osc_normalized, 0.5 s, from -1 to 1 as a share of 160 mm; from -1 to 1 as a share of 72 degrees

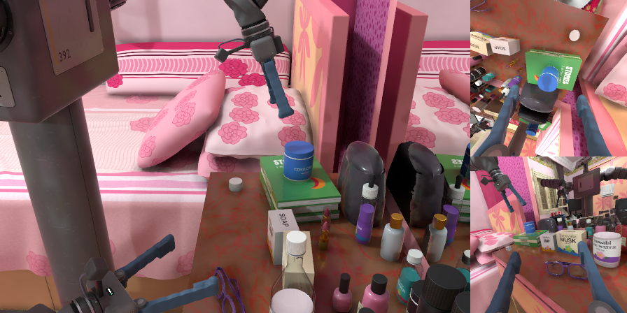R 365 -200 100, 64 77 0, 77 -64 0, 124. L 473 202 251, 34 -3 -94, -27 96 -13, 124. Camera 566 -723 598, -19 87 -46, 98 21 -1

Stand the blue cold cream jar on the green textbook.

done
